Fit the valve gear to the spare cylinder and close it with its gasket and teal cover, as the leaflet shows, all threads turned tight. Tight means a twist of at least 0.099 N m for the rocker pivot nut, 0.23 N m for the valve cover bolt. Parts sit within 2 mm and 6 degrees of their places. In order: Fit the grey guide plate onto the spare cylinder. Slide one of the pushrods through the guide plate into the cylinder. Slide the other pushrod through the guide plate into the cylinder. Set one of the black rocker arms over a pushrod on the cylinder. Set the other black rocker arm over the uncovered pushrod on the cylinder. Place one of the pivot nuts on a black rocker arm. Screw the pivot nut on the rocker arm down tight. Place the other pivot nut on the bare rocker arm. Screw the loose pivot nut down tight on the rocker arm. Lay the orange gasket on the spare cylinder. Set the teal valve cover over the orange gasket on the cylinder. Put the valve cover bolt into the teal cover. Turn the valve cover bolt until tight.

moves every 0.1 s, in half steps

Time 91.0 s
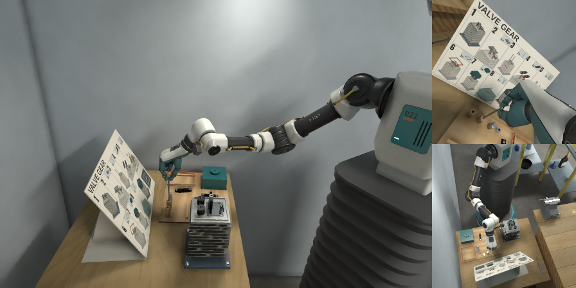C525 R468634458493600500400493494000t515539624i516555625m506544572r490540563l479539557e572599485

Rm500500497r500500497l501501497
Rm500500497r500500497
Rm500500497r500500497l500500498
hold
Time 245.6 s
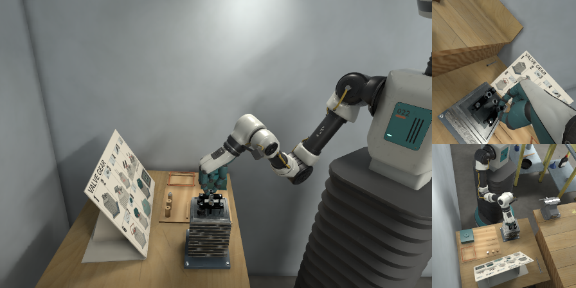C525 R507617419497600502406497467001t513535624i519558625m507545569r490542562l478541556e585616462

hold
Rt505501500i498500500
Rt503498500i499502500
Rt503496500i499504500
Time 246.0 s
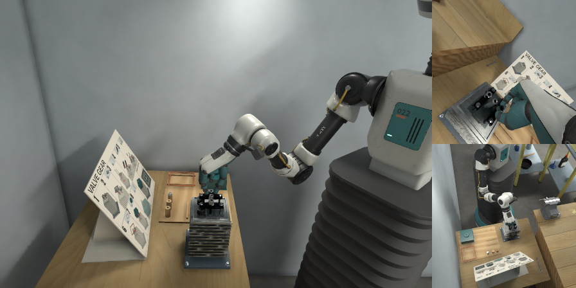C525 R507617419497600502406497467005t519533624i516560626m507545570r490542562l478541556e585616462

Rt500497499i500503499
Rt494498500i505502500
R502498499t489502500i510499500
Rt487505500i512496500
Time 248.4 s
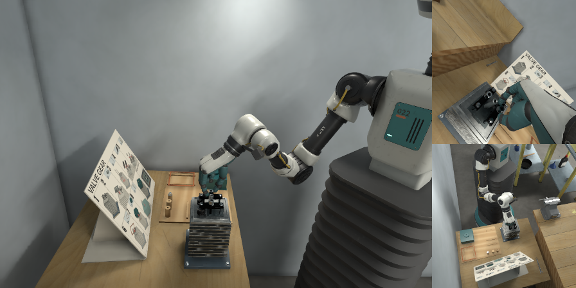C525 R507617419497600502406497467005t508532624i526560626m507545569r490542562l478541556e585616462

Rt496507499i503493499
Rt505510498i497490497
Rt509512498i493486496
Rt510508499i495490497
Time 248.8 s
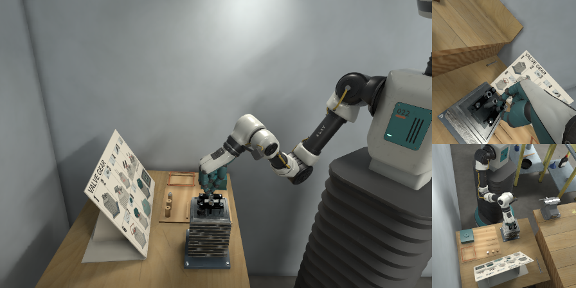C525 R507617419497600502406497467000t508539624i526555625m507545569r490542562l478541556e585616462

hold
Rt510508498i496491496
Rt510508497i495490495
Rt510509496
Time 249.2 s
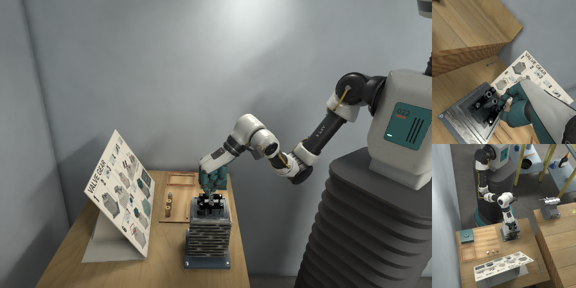C525 R507617419497600502406497467000t511537624i523557626m507545569r490542562l478541556e585616462

Rt510510496i495489495
Rt510512495
Ri497487495
hold
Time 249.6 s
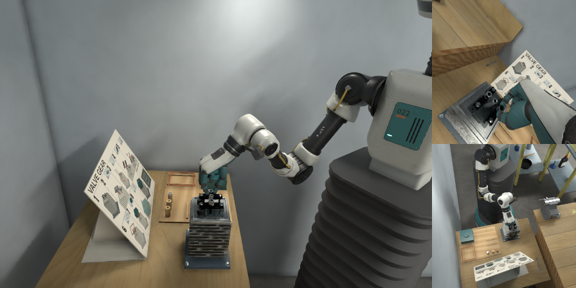C525 R507617419497600502406497467002t516534624i516558625m507545569r490542562l478541556e585616462

Rt504500500i499500500
Rt503498500i500503500
Rt502496500i499504500
Rt499497500i501503500
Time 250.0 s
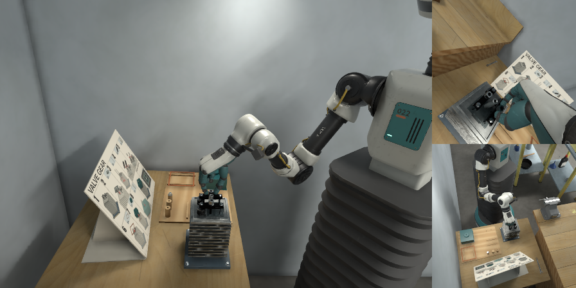C525 R507617419497600502406497467006t520531624i515561625m507545570r490542562l478541556e585616462

Rt493498500i506502500
Rt488502500i511498500
Rt487505500i511495500
Rt493507499i506494499
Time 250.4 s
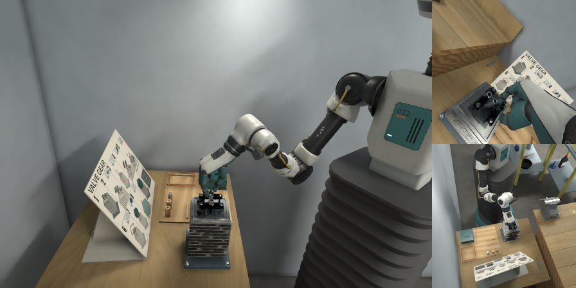C525 R507617419497600502406497467003t506533624i527559626m507545569r490542562l478541556e585616462

Rt501509499i499491498
Rt508512498i495488497
Rt509511498i494487496
Rt510507499i495491497
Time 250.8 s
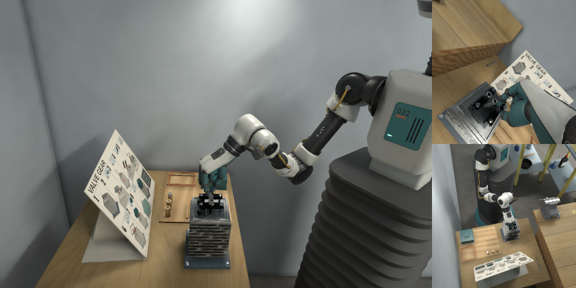C525 R507617419497600502406497467000t508539624i526555625m507545569r490542562l478541556e585616462

Rt510507498
hold
Rt511509496i496490495
Ri495489495
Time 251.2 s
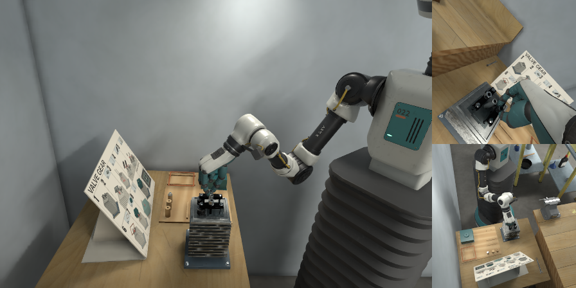C525 R507617419497600502406497467000t511536624i523557626m507545569r490542562l478541556e585616462

Rt510511496
Rt510512496i497488495
Rt508514495
Rt507514495
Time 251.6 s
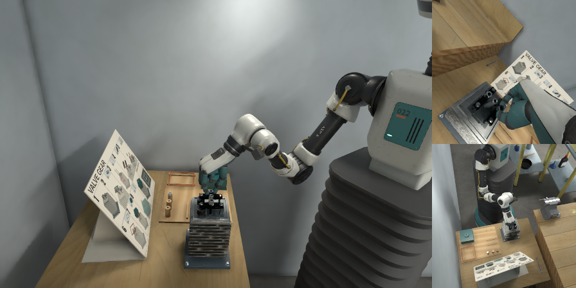C525 R507617419497600502406497467002t516535624i517558625m507545569r490542562l478541556e585616462

Rt503499500i498501500
Rt503496500i498504500
Rt502496500
Rt496497499i504503499
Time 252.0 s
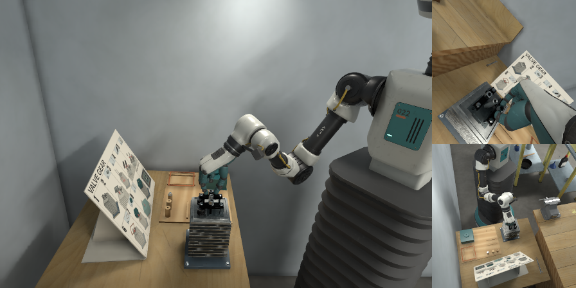C525 R507617419497600502406497467007t519531624i516562625m507545570r490542562l478541556e585616462

Rt490501500i509500500
Rt487504500i512497500
Rt491506500i509494500
Rt498508499i502492499
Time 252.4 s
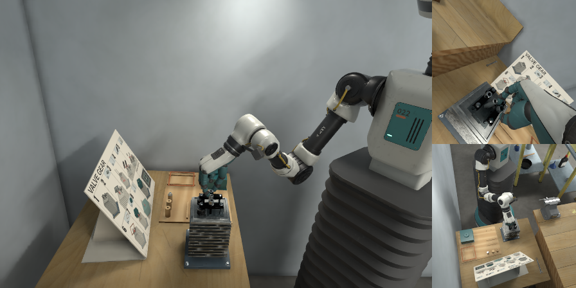C525 R507617419497600502406497467002t506535624i529559625m507545569r490542562l478541556e585616462

Rt505511498i496489497
Rt509512498i494486496
Rt510507499i495490497
hold
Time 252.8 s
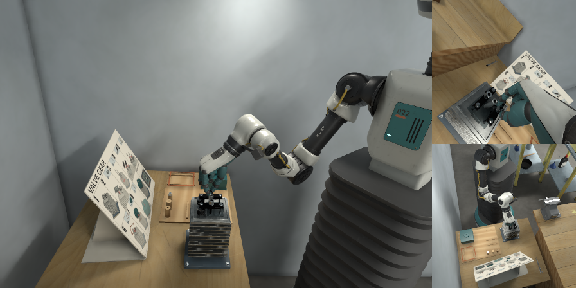C525 R507617419497600502406497467000t509539624i526555626m507545569r490542562l478541556e585616462

Rt510507498i495491496
Rt510508497i495490495
Rt510510496i495489495
Rt510511496i495489495
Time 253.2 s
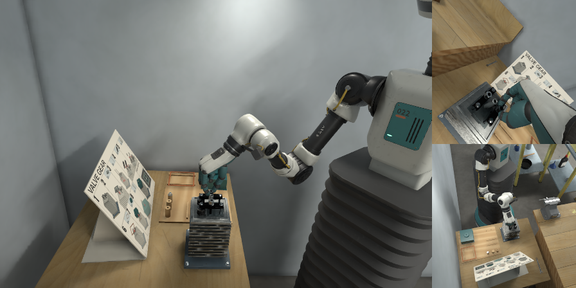C525 R507617419497600502406497467000t511536624i521557626m507545569r490542562l478541556e585616462

Rt510512495
Ri498487495
hold
Rt504500500i499500500
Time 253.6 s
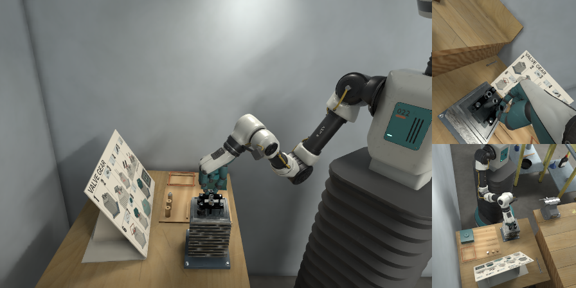C525 R507617419497600502406497467002t517534624i516558625m507545569r490542562l478541556e585616462

Rt503497500i499503500
Rt502496500i499504500
Rt498497499i502503499
Rt492499500i507501500
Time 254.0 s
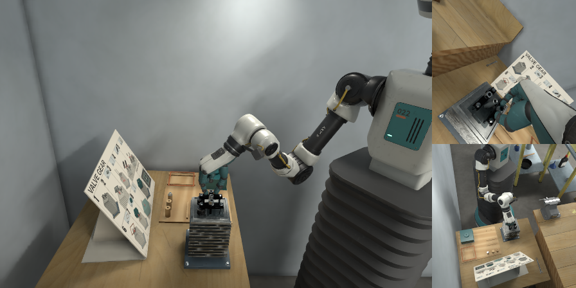C525 R507617419497600502406497467008t518530624i517562625m507545569r490542562l478541556e585616462

R502498499t488503500i511498500
Rt488505500i510495500
Rt495507499i505494499
Rt503510499i498491498
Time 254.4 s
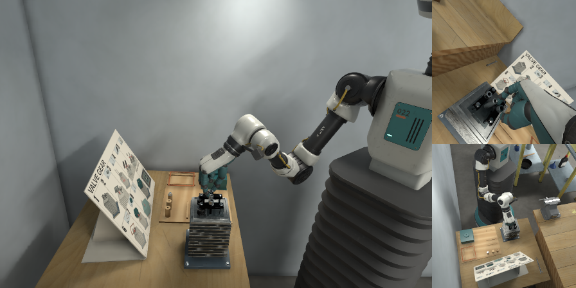C525 R507617419497600502406497467000t506536624i528558625m507545569r490542562l478541556e585616462

Rt508512498i494487496
Rt510508499
hold
Rt510507498i496491496
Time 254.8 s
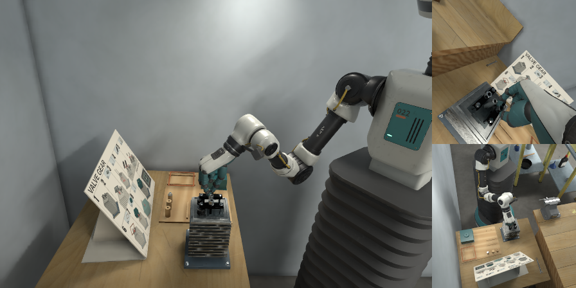C525 R507617419497600502406497467000t509538624i526555625m507545569r490542562l478541556e585616462

Rt510508497i495490496
Rt510509497i494490496
Rt510510496i495489495
Ri496488495
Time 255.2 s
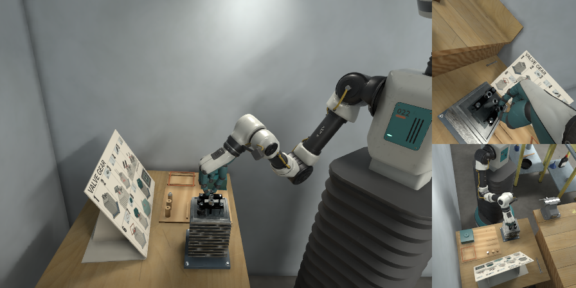C525 R507617419497600502406497467001t513535624i520558625m507545569r490542562l478541556e585616462

Rt509513495
hold
Rt504500500i498500500
Rt504498500i499502500
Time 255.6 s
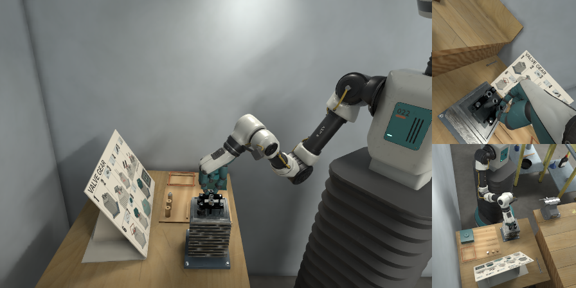C525 R507617419497600502406497467003t517534624i516559626m507545569r490542562l478541556e585616462

Rt503496500i498504500
Rt500497499i500503499
Rt494498500i505502500
Rt489501500i510499500
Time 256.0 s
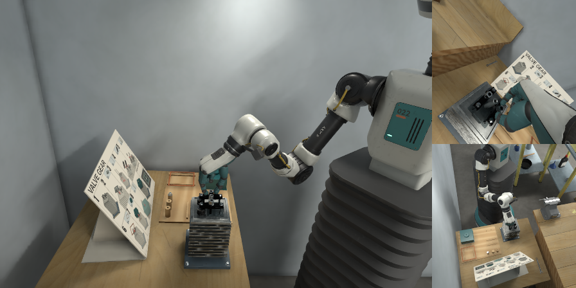C525 R507617419497600502406497467008t516530624i519562625m507545569r490542562l478541556e585616462

Rt487505500i511496500
Rt492507500i508494500
Rt500509499i501492499
Rt507511498i496489497
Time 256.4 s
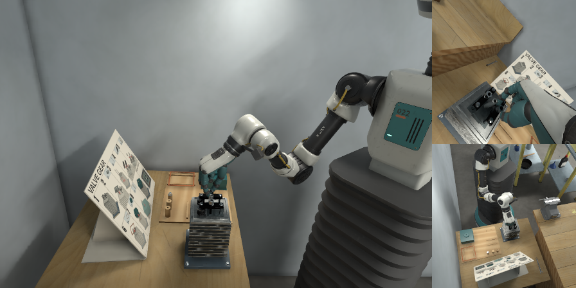C525 R507617419497600502406497467000t507538624i528556625m507545569r490542562l478541556e585616463

Rt509512497i493487495
Rt510507499i495490497
hold
Rt510508498i496490496
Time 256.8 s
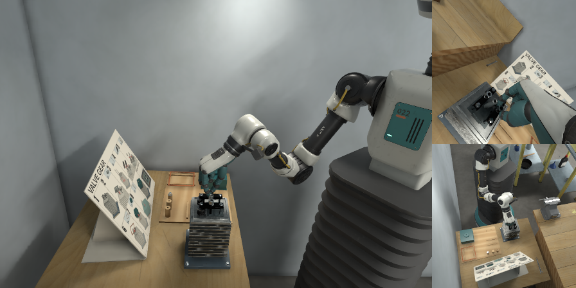C525 R507617419497600502406497467000t509538624i525556626m507545569r490542562l478541556e585616462

Rt510509497i495490495
Rt510510496i495489495
Rt510511496i496488495
Rt510512495i497487495
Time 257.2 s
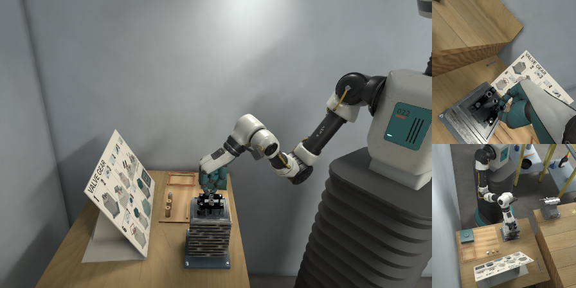C525 R507617419497600502406497467001t513535624i520558626m507545569r490542562l478541556e585616462

Ri498487495
hold
Rt504499500i498501500
Rt503496500i498504500
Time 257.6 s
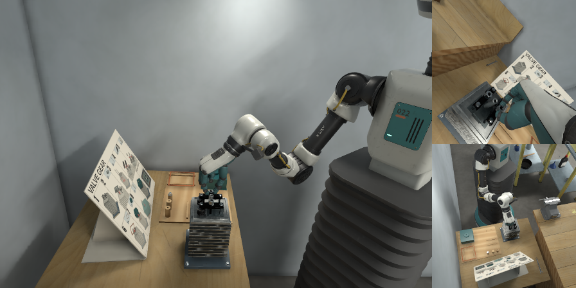C525 R507617419497600502406497467004t518533624i516559626m507545570r490542562l478541556e585616462

Ri499504500
Rt497497499i503503499
Rt490500500i508500500
Rt487504500i511497500
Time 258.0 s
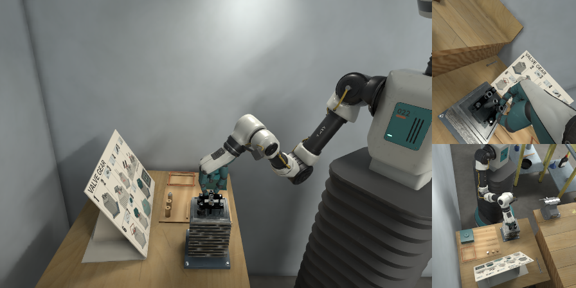C525 R507617419497600502406497467008t513531624i521562625m507545569r490542562l478541556e585616462

Rt489505500i510495500
Rt497507499i504493499
Rt504510499i497490498
R503498497t509512498i494487496
